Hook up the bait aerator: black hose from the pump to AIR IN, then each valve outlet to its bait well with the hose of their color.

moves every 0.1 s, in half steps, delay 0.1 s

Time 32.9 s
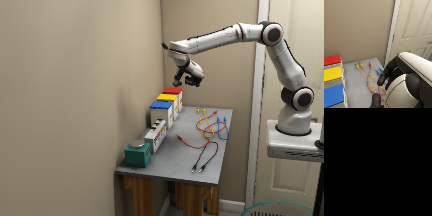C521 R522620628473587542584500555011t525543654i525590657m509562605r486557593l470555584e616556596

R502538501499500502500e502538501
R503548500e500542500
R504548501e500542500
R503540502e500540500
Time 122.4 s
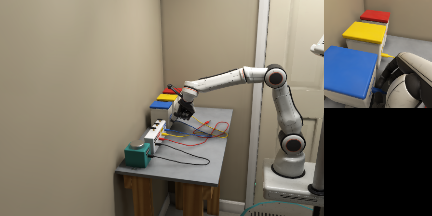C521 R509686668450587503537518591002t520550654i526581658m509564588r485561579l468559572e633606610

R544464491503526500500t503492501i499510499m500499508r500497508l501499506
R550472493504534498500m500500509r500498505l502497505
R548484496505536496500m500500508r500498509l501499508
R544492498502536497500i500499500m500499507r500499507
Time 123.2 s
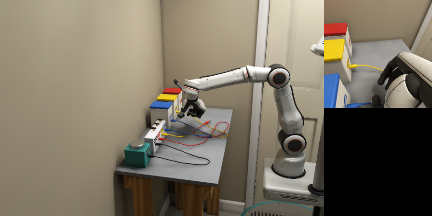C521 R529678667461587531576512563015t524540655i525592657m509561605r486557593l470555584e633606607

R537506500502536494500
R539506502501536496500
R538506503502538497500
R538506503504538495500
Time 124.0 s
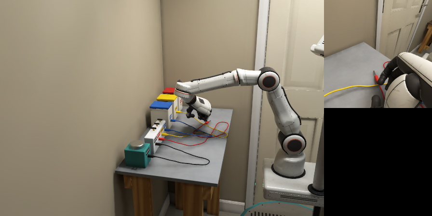C521 R545681668486587547598506517015t524540655i525592657m509561605r486557594l470555584e623610610

R536512505500538493500
R534514505502538494500
R530522507499536494500
R524526508498532496500
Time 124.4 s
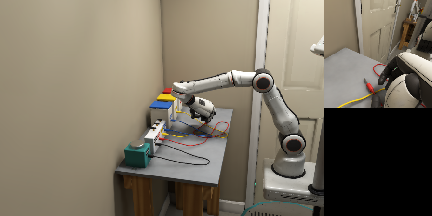C521 R555684669505587549599502486015t524540655i525592657m509561605r486557594l470555584e617614614

R517530508500526497500
R511526506500518497500
R506514502
R504504501500502500500
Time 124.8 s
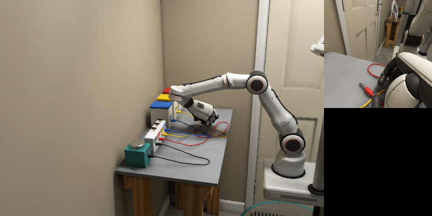C521 R558690670515587547595500469015t524540655i525592657m509561605r486557594l470555584e613616617

hold
hold
R506506522500512500500t501503500i500497500
R510514540500522500500t501505500i501495500
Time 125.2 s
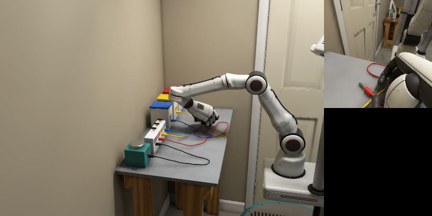C521 R558690670516587547595500468015t524540655i525592657m509561605r486557594l470555584e613616617

R509524534498516499500i501495500
R506524515t500503500i500495500
R505514504t500502500i500495500
R503504500t500503500i501495500
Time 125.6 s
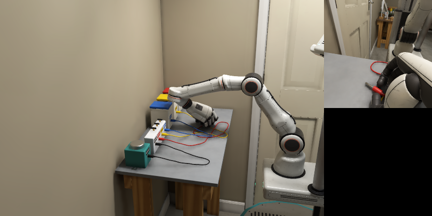C521 R560695676521587545591499458007t525545655i525586657m509561605r486557594l470555584e610620622

Rt500503500i501494500
Rt500504500i501495500
Rt500504499i500495499
Rt500502499i500498499
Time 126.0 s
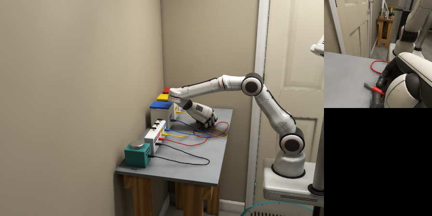C521 R560696676521587545591499459002t525548655i526581657m509561605r486557594l470555584e610620622

Rt501506497i501494497m500500497r500501497l500501498
Rt501509496i502490495m500499495r500500496l501500496
Rt501510495i502489494r500500496l501501496
Rt501510496m500500495r500500496l501501496
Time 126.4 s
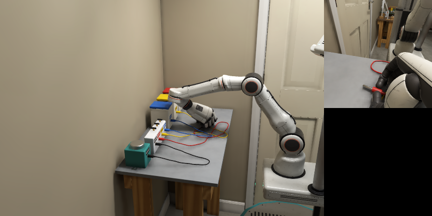C521 R560696676521587545591499459000t525550654i527578656m509561601r486557590l470556582e610620622

Rm500500495r500500496l501501496
Rr500501496
R502494501t501511496i501489495m500500496r500501496l500501497
R503474510502492501500m500500496r500501496l500501497
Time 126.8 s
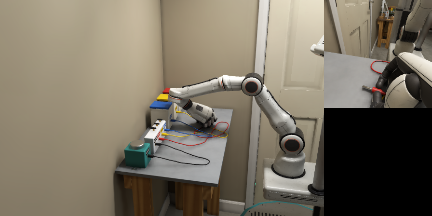C521 R560696676521587545591499459000t524550654i526578657m509561596r486557585l470557577e610619622

R506454522502484501500
R510446540500476503500t502511495i502489494m500501497r499501497l500501497
R512452561500470503500t502512494i502488493m500501497
R511464576502466504500m500502498r499502498l500501498
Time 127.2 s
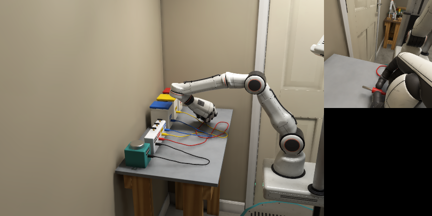C521 R561687681514587547595501469000t524550655i526578657m509561592r486558582l470558574e614616621

R512478581502466504500m500502498l500501499
R509486579502464504500r500502499
R505490574502464504500
R501494566502466504500
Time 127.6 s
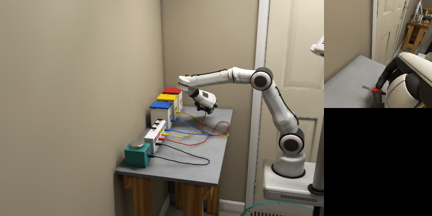C521 R562682699500587549600503495000t524550655i526578657m509564589r486560580l469560572e622612621

R499496559502466504500
R495496554502464507500
R491498548502464507500
R488498543501466506500
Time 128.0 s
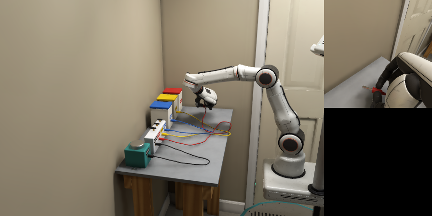C521 R560681712484587547597506522000t524550655i526578657m509564589r486560580l469560572e629609621

R487500538500466507500
R486500535500464507500
R487502530499464504500
R487502528499466504500
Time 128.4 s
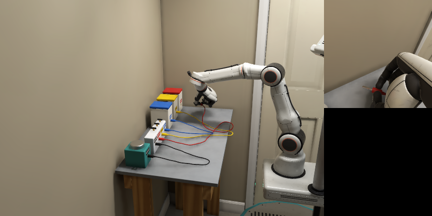C521 R556681722468586539586510550000t524550655i526578657m509564589r486561580l469560572e636607620

R486502525498466506500
R487502520498464506500
R488504516499464504500
R488506509498464503500
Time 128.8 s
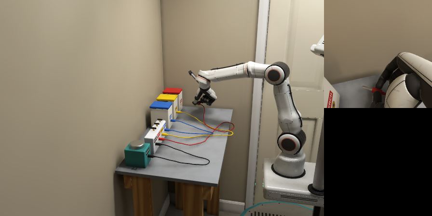C521 R552682726458586529572513568000t524550655i526578657m509564589r486561580l469560572e639606619

R488506506498466503500
R486506505498466503500
R481506506496466502500
R477506508496468499500
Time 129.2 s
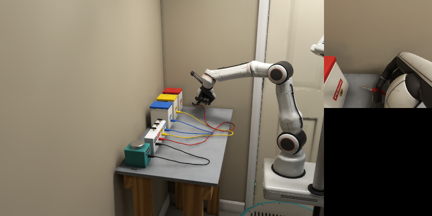C521 R548684727450586513548515586000t524550655i526578657m509564589r486561580l469560572e643605620

R474506511496470499500
R474504511497476500500
R477504510498482499500
R486502505
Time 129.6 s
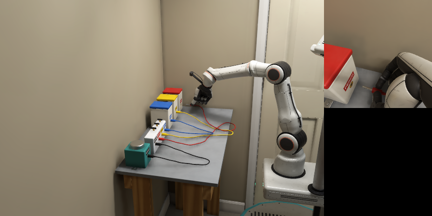C521 R543686729450587501532517593000t524550655i526578657m509564589r486561580l469560572e641606623

hold
hold
hold
R496496499
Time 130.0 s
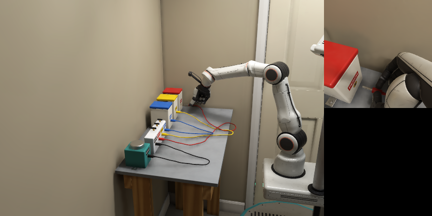C521 R541686730451587499528517594000t524550655i526578657m509564589r486561580l469560572e639607624

R490494500500502503500
R487494500
R486496502
R485496504
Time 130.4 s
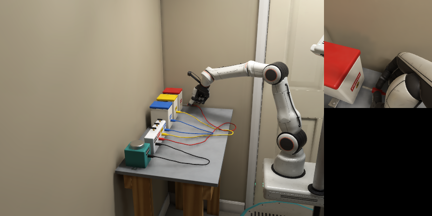C521 R539685730450587499529518594000t524550655i526578657m509564589r486561580l469560572e638607625

R488498503
R490498503
R490498503
R494498501
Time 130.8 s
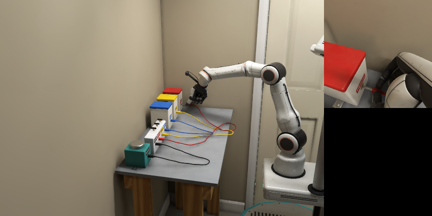C521 R536685731450587499529518594000t524550655i526578657m509564589r486561580l469560572e636608626

hold
hold
hold
hold
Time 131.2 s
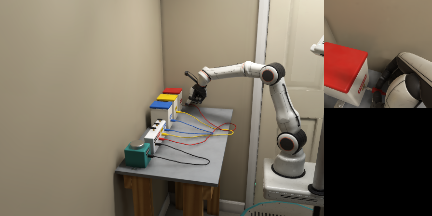C521 R535685731450587499529518594000t524550655i526578657m509564589r486561580l469560572e636608627

R498498499t502515493i503485491m500500501l501499501
R496498499t504525487i505476485m500500502r500500501
R494496501t505532481i507470478m500500501
R494496501r500501500
R493496500t505533480i507468477m500500499
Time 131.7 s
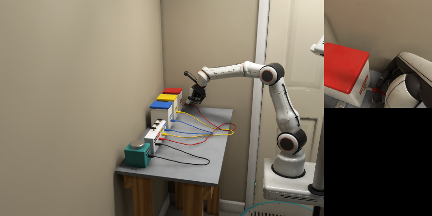C521 R534685731450587499529518594000t524551655i526578658m509564590r486560581l469559573e635609627

R490498500500502500500r499501499l500501499
R488498499
R486498499
R484496501502502501500
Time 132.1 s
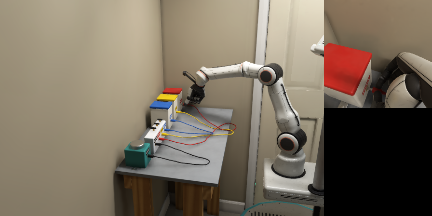C521 R532686732450587500530518594000t523552655i526579658m509564589r485561580l469560572e633610629

R484496498
R481496498
R479496502500500500500t507531480i508467475r500500499
R477496500
